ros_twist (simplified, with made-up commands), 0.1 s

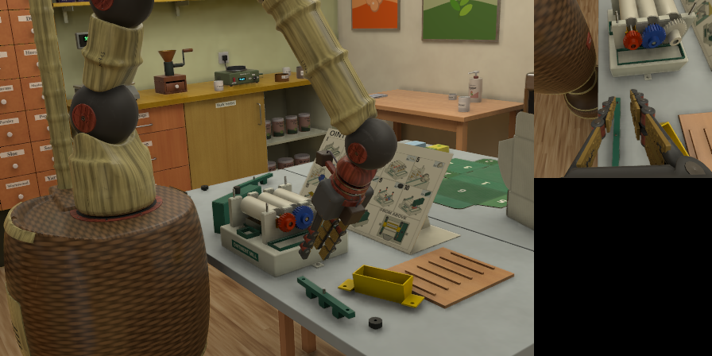R 338 -259 809, -5 57 -82, 100 5 -3, 28. Base. Camera -219 -1152 1254, 44 85 -28, 88 -47 -6

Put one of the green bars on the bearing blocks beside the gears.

twist: {linear: {x: -0.021, y: -0.079, z: -0.013}, angular: {x: -0.73, y: -0.04, z: -0.02}}
gripper: {position: 0.028}
cmd_vel: {linear: {x: 0.000, y: 0.000}, angular: {z: 0.00}}
